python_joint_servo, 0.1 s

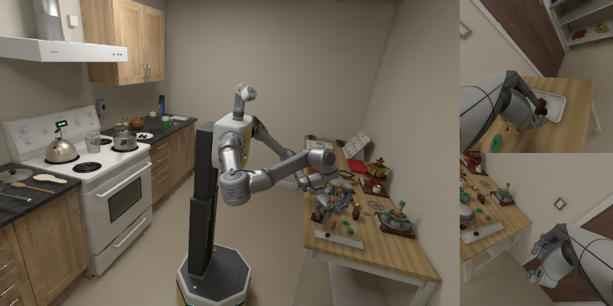R joints 37 84 -20 123 79 -72 31, 588 -390 1243, 0 0 -100, 96 30 0, 33, tips 15 26 134, 25 75 135, 7 75 135, -11 43 71. L joints 47 26 -66 99 30 -61 39, 623 -39 930, 1 0 -100, -75 66 -1, 10, tips 15 -31 134, 17 -67 136, 7 -47 74, -11 -45 66. Torso joints 855. Base. Camera 360 -1341 1772, -22 90 -37, 96 27 9
right.servo_j([0.650, 1.470, -0.343, 2.149, 1.374, -1.252, 0.541])
right.gripper.move(0.033)
right.move_thumb(0.015, 0.026, 0.134)
right.move_index(0.025, 0.075, 0.135)
right.move_middle(0.007, 0.075, 0.135)
right.move_ring(-0.011, 0.043, 0.071)
left.servo_j([0.827, 0.462, -1.149, 1.731, 0.530, -1.057, 0.682])
left.gripper.move(0.010)
left.move_thumb(0.015, -0.031, 0.134)
left.move_index(0.017, -0.067, 0.136)
left.move_middle(0.007, -0.047, 0.074)
left.move_ring(-0.011, -0.045, 0.066)
torso.move(0.855)
base.move(0.000, 0.000, 0.000)

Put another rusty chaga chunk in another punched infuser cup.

right.servo_j([0.651, 1.470, -0.343, 2.148, 1.376, -1.253, 0.540])
right.move_thumb(0.014, 0.026, 0.134)
left.servo_j([0.776, 0.586, -1.109, 1.841, 0.537, -1.082, 0.714])
left.gripper.move(0.000)
left.move_thumb(0.016, -0.036, 0.133)
left.move_index(0.018, -0.062, 0.134)
